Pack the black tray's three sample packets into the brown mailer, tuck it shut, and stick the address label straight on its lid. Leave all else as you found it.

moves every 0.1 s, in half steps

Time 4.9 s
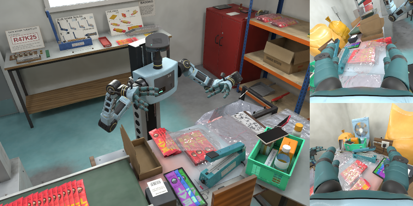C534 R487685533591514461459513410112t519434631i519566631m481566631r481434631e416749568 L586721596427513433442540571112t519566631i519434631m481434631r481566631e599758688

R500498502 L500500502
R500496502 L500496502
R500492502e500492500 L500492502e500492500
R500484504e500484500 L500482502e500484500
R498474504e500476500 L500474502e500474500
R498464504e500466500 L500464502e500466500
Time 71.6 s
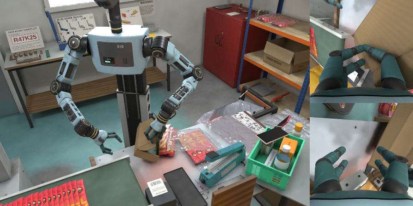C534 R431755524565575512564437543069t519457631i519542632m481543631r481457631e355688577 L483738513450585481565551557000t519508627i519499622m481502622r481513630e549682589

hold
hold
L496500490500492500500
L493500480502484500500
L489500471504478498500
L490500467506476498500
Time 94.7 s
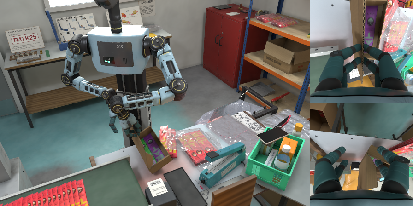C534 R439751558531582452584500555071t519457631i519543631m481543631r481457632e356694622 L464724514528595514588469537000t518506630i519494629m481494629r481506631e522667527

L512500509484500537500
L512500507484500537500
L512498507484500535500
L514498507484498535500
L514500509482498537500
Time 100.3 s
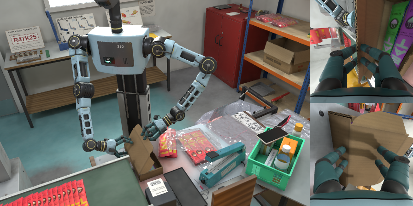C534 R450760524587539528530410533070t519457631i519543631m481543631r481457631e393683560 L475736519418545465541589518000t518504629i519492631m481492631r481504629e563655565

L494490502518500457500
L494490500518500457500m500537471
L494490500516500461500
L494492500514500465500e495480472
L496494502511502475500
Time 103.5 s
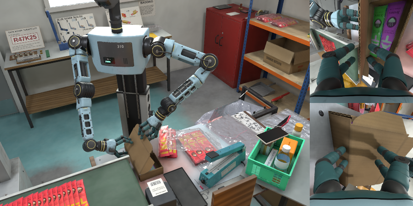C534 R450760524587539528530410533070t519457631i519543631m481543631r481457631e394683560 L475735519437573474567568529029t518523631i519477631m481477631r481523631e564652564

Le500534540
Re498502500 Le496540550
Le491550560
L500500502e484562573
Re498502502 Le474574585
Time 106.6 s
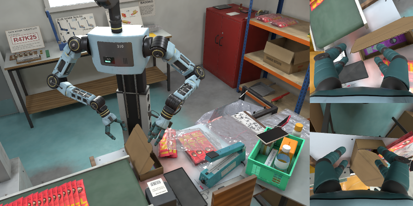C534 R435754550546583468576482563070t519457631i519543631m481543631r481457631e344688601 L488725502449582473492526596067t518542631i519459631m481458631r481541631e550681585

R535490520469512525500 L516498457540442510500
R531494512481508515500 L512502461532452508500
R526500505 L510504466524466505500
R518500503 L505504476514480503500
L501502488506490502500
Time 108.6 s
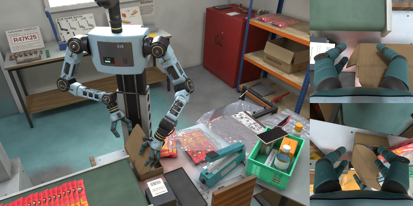C534 R442753549534582454580500560070t519457631i519543631m481543631r481457631e354695604 L477747488448581475459502591067t518542631i519459631m481458631r481541631e534693573

R506502494500504500500 L495502512500498496500
R508502496500508500500 L499502514502500492500
R510504498500512500500 L499502514504500490500
R512504499500514500500 L501502514504500490500
R510504498500514500500m500500499 L499502516504500490500
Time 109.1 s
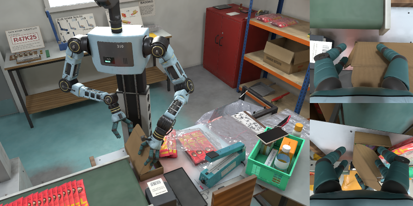C534 R444753548532582452583500555070t519457631i519543631m481543631r481457631e357696605 L477748491452584476459502591067t518542631i519459631m481458631r481541631e534693574

R510502498500514500500 L499502518502500492500
R508502496500514500500 L497500518502500494500
R508500494500514500500 L495500518502500494500m500502500
R508500494500512500500 L495500516m500503501
R506500494 L495500514m500504501
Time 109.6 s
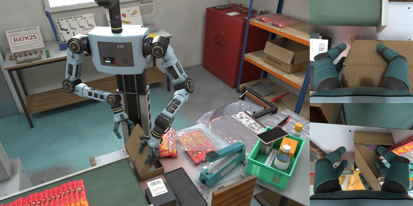C534 R446754547527582450588500547070t519457631i519543631m481543630r481457631e362698606 L477749494456587478459503591067t518542631i519459631m481456631r481541631e534693575

R504500496 Lm500505501
R502500496498502500500m500500501 L496498508m500506500
hold
Lm500507500
R500500500500502500500
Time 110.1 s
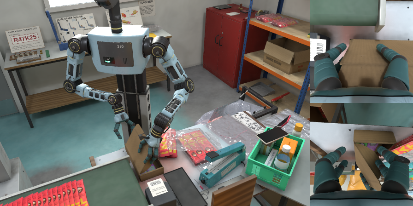C534 R446754546526582449589500546070t519457631i519543631m481544631r481457631e363698606 L476749495456587478459503591067t518542631i519459631m481456631r481541631e534693575

Lm500507500
Rm500499500
Lm500507500
Rm500498500
hold
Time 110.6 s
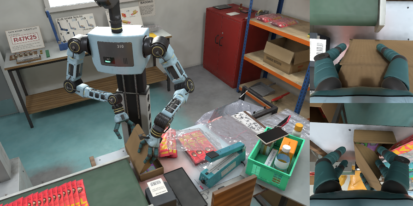C534 R446754546526582449589500545070t519457631i519543631m481544631r481457631e363698606 L476749495456587478459503591067t518542631i519459631m481458631r481541631e534693575

Lm500507499
hold
R500500502 L500500504
L502500506498500502500
R502502504 L504502508498500506500
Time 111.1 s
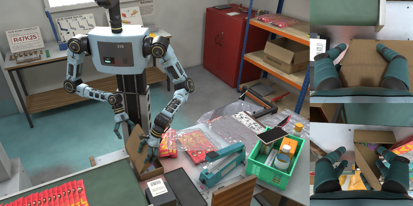C534 R446754546526582449589500545070t519457631i519543631m481544631r481457631e363698606 L476749495456587478459503591067t518542631i519459631m481459631r481541631e534693575

R502506504 L506504510496500510500m500505500
R504508504m500498501 L508508510495500514500
R506512504 L511510513493500520500
R506514504 L513514513491500524500m500505500
R506516504m500498500 L515516513489500525500
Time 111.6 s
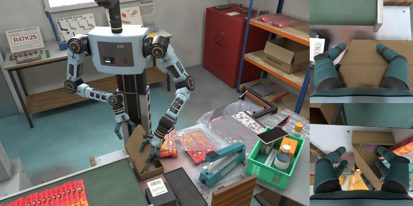C534 R447756546526582449589500545070t519457631i519543631m481543632r481457631e364699606 L478750497446581475459502591067t518542631i519459631m481459631r481541631e536692580

R506518504 L518520511487500527500
R506520504 L518522511487500529500
R506520504 L519524511486498531500m500504500
R504520504 L518524509486498531500
R504518502 L516522507489498527500
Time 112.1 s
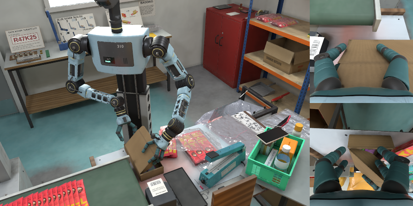C534 R449760547526582449589500545070t519457631i519543631m481543631r481457631e366699606 L481754498431565468459501591067t518542631i519459631m481459631r481541631e536692586

R502516502 L514522507489498525500
R502514502 L510520506491500522500m500504501
R500512502 L508516506491500520500
R500508502m500499499 L506510504493500514500t500500501
R500504500
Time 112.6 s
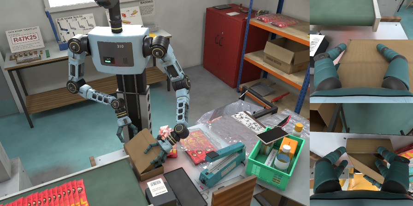C534 R449763547526582449589500545070t519457631i519543631m481543631r481457631e367700606 L483758499422551464458501591067t518542631i519459631m481459631r481541631e531695587

L500502502498500504500m500504500
hold
hold
hold
R494486506506498496500m500499501 L500500500
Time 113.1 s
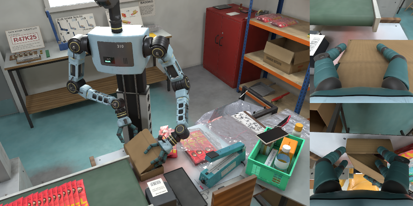C534 R449763547526582449589500545070t519457631i519543631m481543630r481457631e368700606 L484758499422550463458501591067t518542632i519459631m481459632r481541631e530695587

R488474509512496493500 L502500496t500499499
R482458503527490483500 Lm500504499
R480450495537486476500 L500500498
R483454479546482468500m500501500 Lm500503499
R490466465548480464500
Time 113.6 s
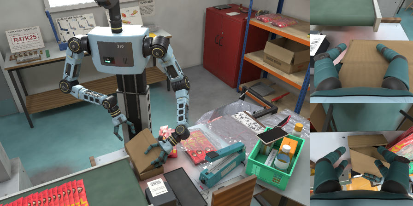C534 R446755547541586471584477550070t519457631i519543631m481542631r481457631e359696601 L484758498422550463458501591067t518541631i519459631m481460631r481541631e530695586

R498486448548478462500 Lm500502500
R505500434546480460500
R508510424546480460500 Lm500502500
R510514420544482460500
R514516423538484466500 Lm500502500
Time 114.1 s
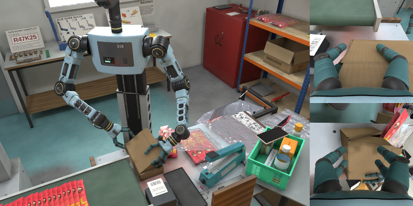C534 R448757534565576506565441547070t519457631i519543631m481543631r481457631e358692582 L484758498422550463458501591067t518541631i519459631m481459631r481541631e530695586

R519518433529488475500 Lt500500501
R526522451514494491500
R530524467502500506500
R525524479495504514500
R519518485493504516500 Lm500502501
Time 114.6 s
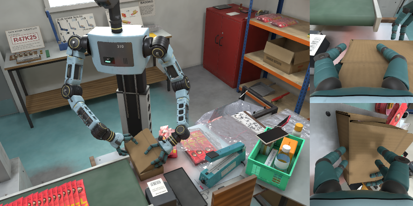C534 R454761525567573514562435544070t519457631i519543631m481543631r481457631e372691572 L484758498422550463458501591067t518542632i519459631m481459631r481541631e530695586

R512512493
Lt501500500
Lm500502500
hold
Ri500498501 Lt500500499
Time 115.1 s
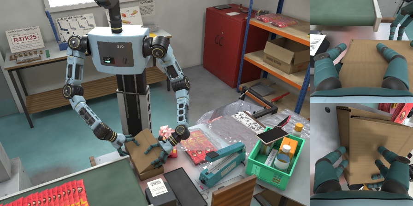C534 R455763524564575513564438544071t519457631i519544631m481543631r481457631e374691571 L484758498421550463458501591067t519542632i519459631m481458631r481541631e530695586

hold
Lm500503500
Lt499500500
hold
Ri500497501 Lm500503499
R500502502 L500498500
R500504502i500497500 L500496496498500502500
R500506502 L502496494498500504500
Ri500496500 L502494492496500506500m500503500
R500506502 L504494494498500506500m500501500
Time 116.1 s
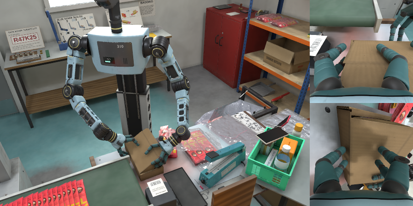C534 R455763524565575513564437544072t519457631i519545631m481543631r481457631e374691571 L484758497420548463458501591067t518541631i519459631m481460631r481541631e530695585

Ri500495501 L506492498m500499500
Ri500494501 L510492502
Ri500493500 L516490507
L516490509
Ri500492500 Lm500499501
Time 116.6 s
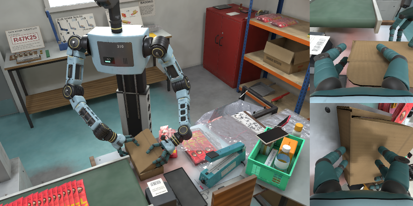C534 R455763524565575513564437544072t519457631i519545631m481543631r481457631e374691571 L487756498420546463458501591067t518541631i519459631m481460631r481541631e531695586

hold
Ri500492500
hold
Ri500491500
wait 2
L512486505500500498500
L528474509500500494500
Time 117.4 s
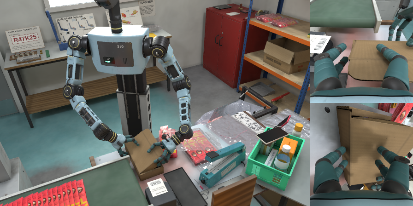C534 R455763524565575513564437544070t519457631i519544631m481543631r481457631e374691571 L488755498420547463458501591067t518541631i519459631m481459631r481541631e532694586

Ri500492501 L547464516
L561458525
Ri500492501 L569456529
Ri500492501 L569454531
L561460527
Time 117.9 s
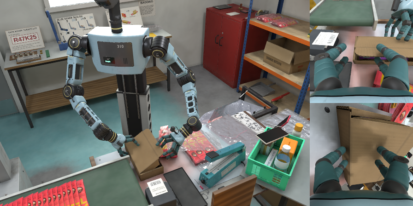C534 R455763524565575513564437544069t519457631i519543631m481543631r481457631e374691571 L501746503421549463458502591067t518541631i519459631m481459631r481541631e539689593

L547468522
L527482513
L512490507
hold
Ri500492500
L500498502
hold
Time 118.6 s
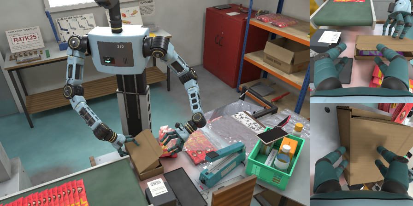C534 R455763524565575513564437544069t519457631i519542631m481543631r481457631e374691571 L506743505421549463458502591067t518541631i519459631m481459631r481541631e542687596

Ri500493500
hold
hold
L505492514490512492500t500495500i500505500m500504500r500495500
L509486526479524483500
Ri500494499 L506486534469532476500t500495500i500505500m500504500r500495500
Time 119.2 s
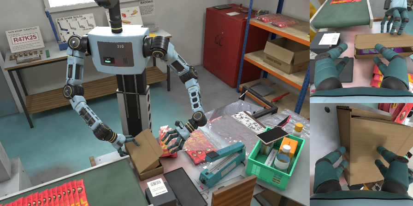C534 R455763524565575513564437544069t519457631i519542631m481543631r481457631e374691571 L507742508421551466466510593059t518537631i519462631m481461631r481538631e543686597

L498490538467534476500t500495500i500505500m500505500r500495500
L490492538465534474500t500495500i500505500m500505500r500495500
L484496537467536474500t500495500i500505500m500505500r500495500
L480496539467536474500t500495500i500505500m500505500r500495500
Ri500496501 L478498539467536474500t500495500i500505500m500505500r500495500
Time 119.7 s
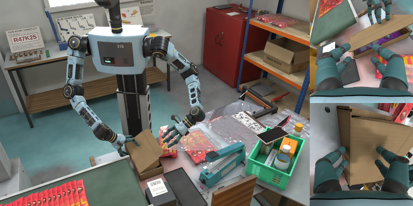C534 R455763524565575513564437544068t519457631i519541630m481543631r481457631e374691571 L505741515423558472494537593046t518530631i519468631m481468632r481532631e544682602

L478496539465536474500t500495500i500505500m500505500r500495500
Ri500497501 L478498539465536474500t500495500i500505500m500506500r500495500
L478498539465536476500t500495500i500505500m500506500r500495500
L478498539467536476500t500495500i500505500m500506500r500495500
Ri500497500 L478496539467536474500t500495500i500505500m500506500r500495500
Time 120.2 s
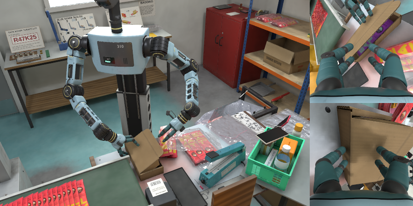C534 R455763524565575513564437544068t519457631i519542631m481543631r481457631e374691571 L501741523428565476525557578031t518523631i519475631m481475632r481525631e545679608

Ri500498500 L478496539467536474500t500495500i500505500m500506500r500495500
R500500504 L478498539465536474500t500495500i500505500m500506500r500495500
R500498504498502500500 L478498539465536474500t500495500i500505500m500506500r500495500
R500496504500504500500 L478498539465536474500t500495500i500505500m500506500r500495500
R500496504500504498500i500499501 L476498537467534474500t500495500i500505500m500506500r500495500
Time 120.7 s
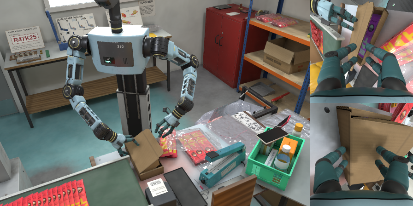C534 R455763524565575512565437543067t519457631i519541631m481543631r481457631e374691571 L497741531435573476555566552017t518515631i519482631m481484632r481518631e545675614

L472500537471532479500t500495500i500505500m500506500r500495500
Ri500500501 L466504536475528481500t500495500i500505500m500506500r500495500
Ri500501500 L466506532481522485500t500495500i500505500m500506500r500495500
L471506525484514489500t500495500i500505500m500506500r500495500
L481506517t500495500i500505500m500506499r500495500
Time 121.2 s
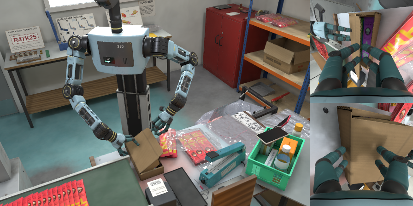C534 R455763524566575512565437543069t519457631i519542632m481543631r481457631e373691571 L491742537440576475570565531002t518508631i519489631m481492632r481511631e545671618

Ri500501500 L490502510496504498500t500496500i500505500r500495500
Li500505500r500495500
Lt500499500i500501500r500498500
Lt500491496i500513494m500514494r500487494
Ri500499499 Lt500495498i500506497m500507497r500494497
Lt500493497i500511495m500511495r500489495
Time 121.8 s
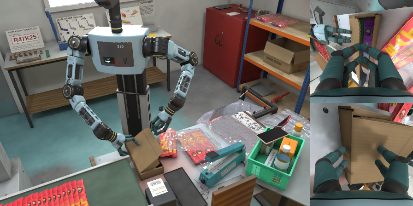C534 R455763524566575512565437543070t519457631i519544631m481543631r481457631e373691571 L490742538440576475570565530000t518504631i519492631m481495631r481507631e545671619

Lt500497499i500505498m500505498r500495498
Li500504498
Lt500498499r500495498
L496502500m500505498
L490506498500502500500
Ri500498501 L486510495500504500500r500496498
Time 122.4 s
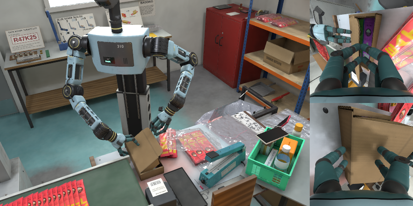C534 R455763524566575511565437542070t519457631i519544630m481543631r481457631e373691571 L489743537440576475570565529000t518505631i519492631m481495631r481508631e545672618

L482512495m500504498
R498498500500500498500 L490524498498500504500
R498498500502498494500 L502548504496498510500m500503498r500495497
R500498502502498492500 L508564508493498518500
R502498502502498492500 L504564508489496525500i500504498
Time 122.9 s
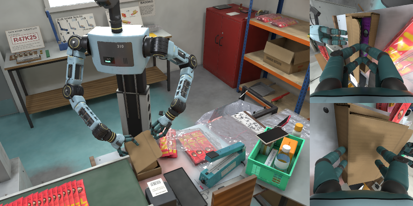C534 R454762524567573513563434542069t519456631i519542631m481543631r481455630e374691571 L489751537435571474566570528000t518505631i519492631m481497629r481509631e543675616

Ri500501500r500502501 L496550504489496523500m500502499
R504500504t500501500 Lr500495498
R504500504502500496500r500504501 Lt500496498i500506498m500503499r500490496
Rt500502500 Lr500489496
Ri500499500m500498500 L492504500500500502500t500496498
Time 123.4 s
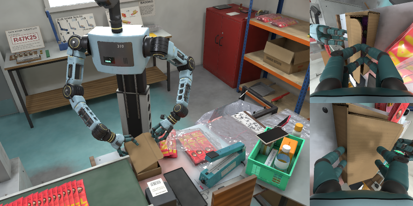C534 R454762524568572513562433542071t519455631i519542631m481543631r481454631e374691572 L489755537430564470559577526000t518504630i519495629m481500628r481511632e540678616

Rt500506500i500493500m500493500r500509501
Rt500507500i500491499m500491499r500511500 Lt500496498r500488495
Lm500503499
Rm500496500
R508500506500498498500t500503500i500501500m500500501r500506500 L488508497496500510500
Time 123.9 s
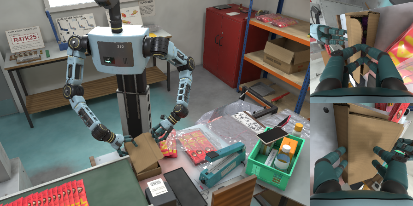C534 R454762524568572513562433542061t519457631i519534630m481534631r481456631e374691572 L489756537429564470558577526000t518504630i519495629m481500628r481511632e540678616

R512500507500500500500t500502501i500503501m500503501r500504501 L484516495491500520500
R512500507498500504500t500501501i500504501m500504501r500503501 L480520493489500525500
R512500507498500504500t500501500i500504500m500504500r500503501 L476516491487500525500
Ri500504500m500504500 L473514489489500518500
Rr500505501 L471512489493500512500
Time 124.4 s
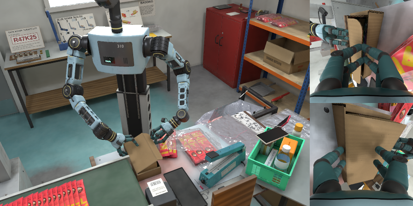C534 R454762524565575511565437543070t519453630i519539631m481539631r481452630e373691571 L487758537420550466546587520000t518505630i519495629m481501627r481511632e534683615

R508502506502500498500i500501500m500501500 L471514489496498508500
Rt500506501i500498500m500498500r500509501 L471516489
R506502504t500507501i500496500m500496500r500510501 L475518489498498504500t500494498i500506498m500504499r500487495
Rt500506501i500497500r500509501 L476518491t500493497i500506498m500506498r500486495
R506502506500498500500t500504500i500499500m500499499r500507500 L480518493t500491496i500507497m500508497r500485494
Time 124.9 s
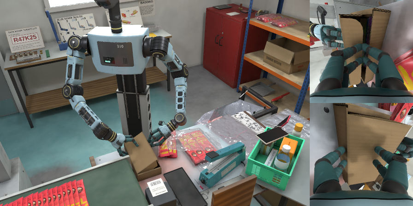C534 R455763524565575511565437542065t519456631i519537631m481537631r481455631e373691571 L482762535419546465542589519000t518506631i519495629m481498629r481509632e531687613

R508502506498500504500t500502500i500502500m500502500r500504500 L486516495t500490496i500509497m500509496r500485493
R512504509493502516500m500503500 L492514498t500489495i500511496m500511495r500484492
R516508509491506526500t500501500i500503500m500503500r500503500 L496512500i500512495m500512494r500482492
R518510509486508535500 L500508500t500488494i500513494m500513493r500481491
R518512507482510539500r500502500 L502502502t500486494i500513494m500514493r500480490
